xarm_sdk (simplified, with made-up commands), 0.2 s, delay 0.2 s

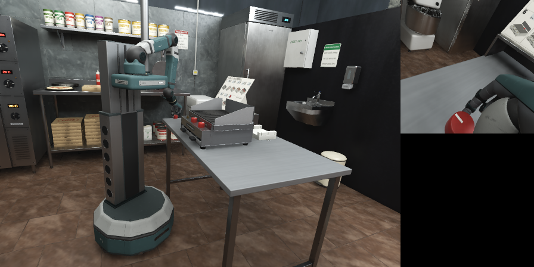R 6 421 832, -23 6 -97, 24 97 0, 18, tips 15 24 124, 18 69 125, 6 44 64. Base. Camera 1134 -871 1205, -54 79 -29, 82 58 6
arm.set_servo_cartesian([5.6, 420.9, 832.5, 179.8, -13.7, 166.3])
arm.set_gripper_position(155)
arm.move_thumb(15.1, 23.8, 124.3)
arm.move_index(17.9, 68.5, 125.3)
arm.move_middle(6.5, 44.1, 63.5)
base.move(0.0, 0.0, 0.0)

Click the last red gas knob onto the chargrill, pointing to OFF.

arm.set_servo_cartesian([70.5, 463.2, 863.9, 180.1, -13.6, 158.4])
arm.set_gripper_position(25)
arm.move_thumb(19.1, 53.8, 114.2)
arm.move_index(19.7, 40.8, 115.0)
arm.move_middle(6.5, 44.8, 62.3)
